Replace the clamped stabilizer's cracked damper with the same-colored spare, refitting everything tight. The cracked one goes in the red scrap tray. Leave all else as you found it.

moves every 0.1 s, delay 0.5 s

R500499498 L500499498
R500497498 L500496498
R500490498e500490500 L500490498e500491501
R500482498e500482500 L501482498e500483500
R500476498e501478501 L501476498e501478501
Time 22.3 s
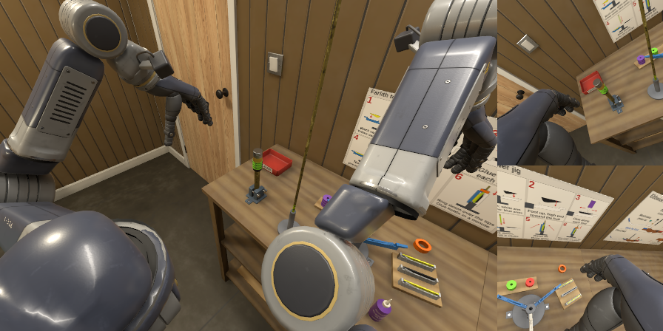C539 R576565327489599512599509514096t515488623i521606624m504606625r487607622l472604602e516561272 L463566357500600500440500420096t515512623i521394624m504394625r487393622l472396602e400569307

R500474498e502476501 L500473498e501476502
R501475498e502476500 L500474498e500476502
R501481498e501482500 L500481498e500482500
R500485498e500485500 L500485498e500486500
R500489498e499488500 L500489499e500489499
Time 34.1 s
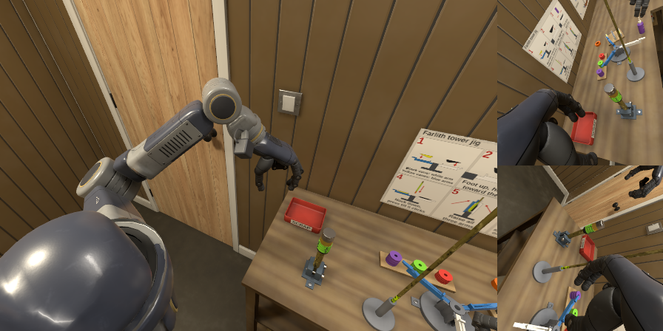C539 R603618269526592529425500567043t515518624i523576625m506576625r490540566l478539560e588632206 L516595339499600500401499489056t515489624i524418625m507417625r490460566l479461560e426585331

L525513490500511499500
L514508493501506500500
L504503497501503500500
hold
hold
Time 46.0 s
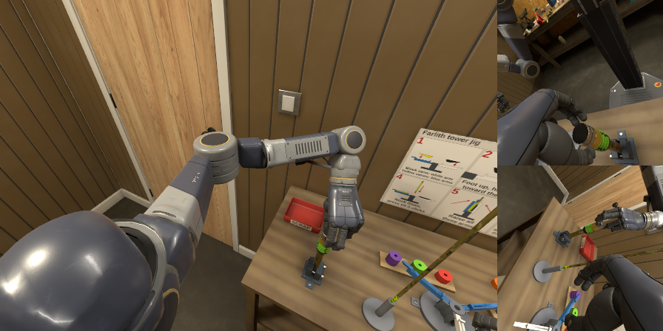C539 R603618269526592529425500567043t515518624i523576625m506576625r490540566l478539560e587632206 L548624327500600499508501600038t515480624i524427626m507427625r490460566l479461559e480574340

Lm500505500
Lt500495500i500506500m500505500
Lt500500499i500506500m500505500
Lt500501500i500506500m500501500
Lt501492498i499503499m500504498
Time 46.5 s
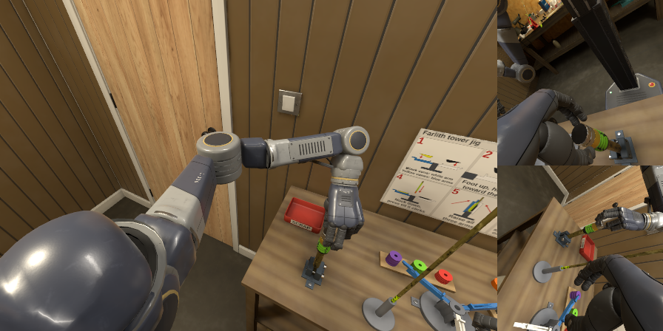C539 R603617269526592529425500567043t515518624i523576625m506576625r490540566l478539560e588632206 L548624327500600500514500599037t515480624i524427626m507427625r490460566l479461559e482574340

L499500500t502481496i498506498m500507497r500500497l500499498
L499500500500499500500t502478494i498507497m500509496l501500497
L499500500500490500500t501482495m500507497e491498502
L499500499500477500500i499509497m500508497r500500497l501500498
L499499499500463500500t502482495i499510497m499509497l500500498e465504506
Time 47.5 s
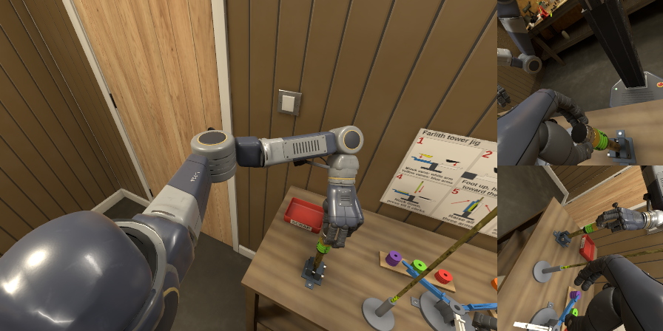C539 R603618269526592529425500567043t515518624i523576625m506576625r490540566l478539560e587632206 L548624328499600500503500600024t515473624i524434625m506433625r490460563l479461556e477574341

Re502500501 L500499500500458500500t503477493e482458496
L499499500501463500500r499499499l500499499
L499499500501466500500e501466495
L499500500500468500500e504486498
L499499500500467500500r500499499l500499499e506499502
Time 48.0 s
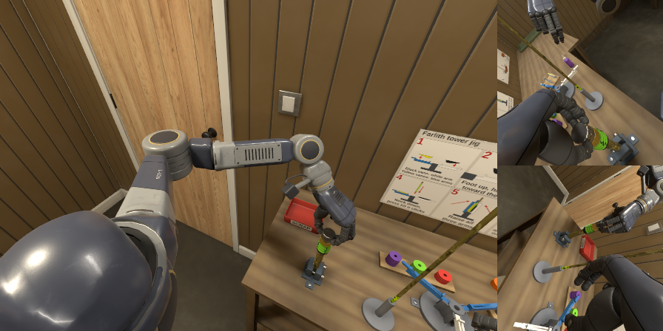C539 R603618269526592529425500567043t515518624i523576625m506576625r490540566l478539560e587632206 L548625327500600500417500556023t515472624i525434625m506433625r491459558l479460553e452572342

L499499501500466500500
L499500501500465500500
L499499500500459500500e532498503
L499499501500453500500
L498500501501450500500e552501500
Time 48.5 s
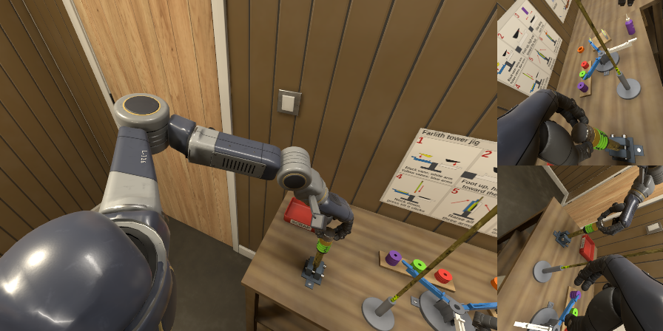C539 R603617270526592529425500567043t515518624i523576625m506576625r490540566l478539560e588632207 L548624327499600500400499495023t515472624i524434625m506433625r490458557l478459551e447554340

L498499501501447500500
L498499501500446501500e556507492
L498500500500446501500e552505488
L497500500500446501500e546489483
L497500500500447501500e542474477
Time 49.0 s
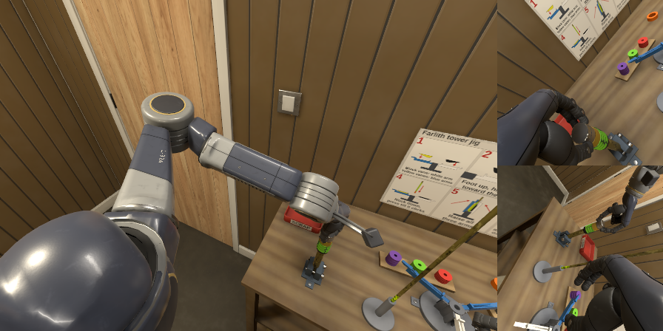C539 R603618269526592529425500567043t515518624i523576625m506576625r490540566l478539560e587632206 L548624327500600499434500425023t515473624i524434625m506434625r490458556l478458551e461554342

L497499499501463501500e528480482
L497499499501485500500
hold
hold
L498499499500500500500
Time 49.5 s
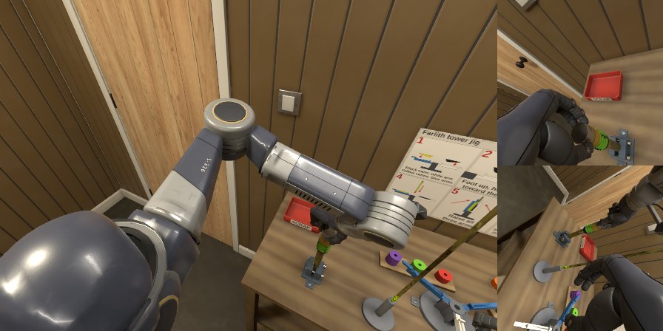C539 R603617269526592529425500567043t515518624i523576625m506576625r490540566l478539560e587632206 L548624328500600499529499404023t515473624i524435625m506434625r490458556l478458551e489554336

hold
Lt501477492m500511496r500499500
hold
hold
L498499499500500500500
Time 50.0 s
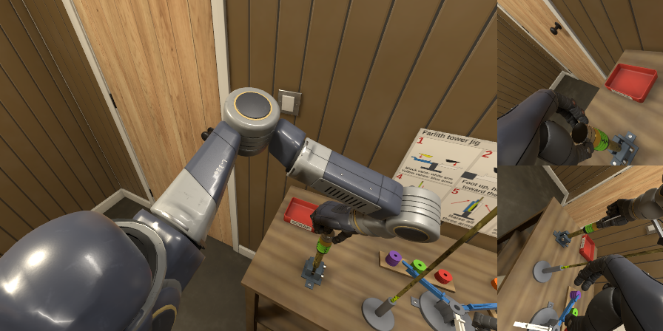C539 R603618269526592529425500567043t515518624i523576625m506576625r490540566l478539560e587632206 L548624327500600501559501419023t516473624i524435625m506434625r490458556l478458551e497549332

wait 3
L497499500499504500500t500486496i499508498m500507498
L497499500499510500500t500498500i500501500m500501500
L497499500499520500500t500501500i500499500m500499500
L497499500500530499500t500502500i500497500m500497500e482489505
L498500500500540499500t499503500i500496500m500496500
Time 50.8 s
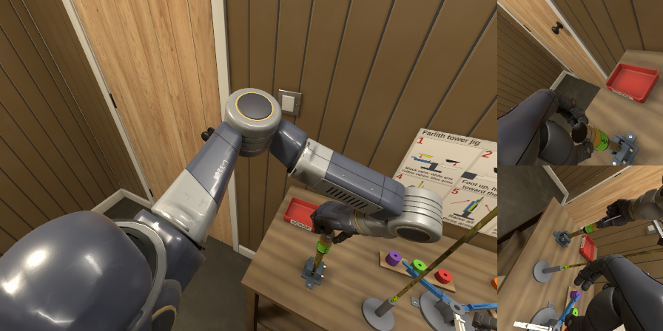C539 R603618269526592529425500567043t515518624i523576625m506576625r490540566l478539560e587632206 L548624327500600501560501420023t515473624i524434625m506434625r490457556l478458550e497549331

L499500500500549500500t499504500i500494500m500494500r500501501l500501501e465487509
L499500499500552500500t499504500m500496500r500500503l501503503
L498499499499552499500t499502500i499497500r500501505l500501504e446505514
L499499499499551499500r500503505l501502504
L499499500500549499500r500502505l500501505e442520510
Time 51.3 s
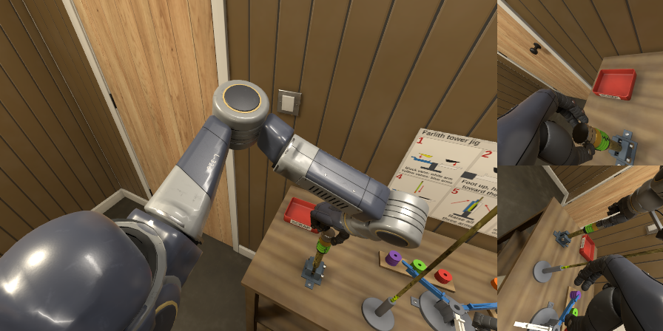C539 R603618269526592529425500567043t515518624i523576625m506576625r490540566l478539560e587632206 L548624328500600500529500404029t516476625i524432625m506432625r490457556l478458550e492546333

L499499499500545499500r500500503e450525506
L499499499500540499500r500499503l500500504e459524503
L500499500500537499500r500500502l501500502
L500499500500535499500
L500498500500533499500r500501501
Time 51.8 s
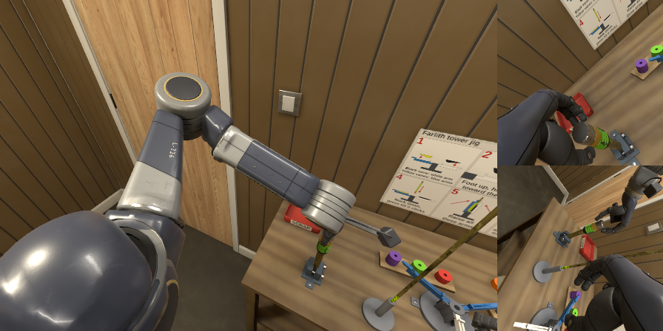C539 R603618269526592529425500567043t515518624i523576625m506576625r490540566l478539560e588632206 L548625327499600500437499422037t515480625i524427626m506427625r490459561l478460555e468545339

L500499500500532500500
L499500499500534500500r500500501e499526503
L499500499500536499500
L500499499500538499500
L499500498500544500500e527526505
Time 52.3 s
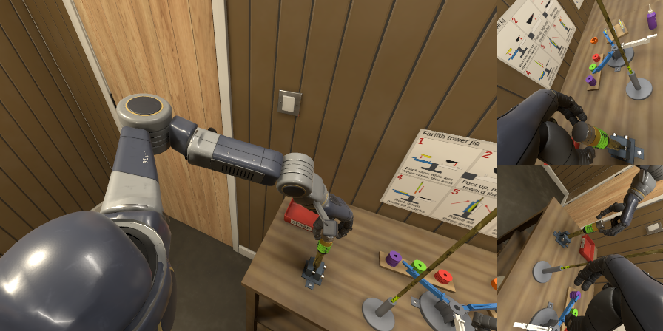C539 R603618269526592529425500567043t515518624i523576625m506576625r490540566l478539560e588632206 L548624327500600500401500484037t515480625i524427626m506427625r490459565l479461559e448554340

Re499499500 L499500498500550500500
L500499499500552500500
L500500499501553500500
L499501498501553500500e556499496
L499499499501550500500
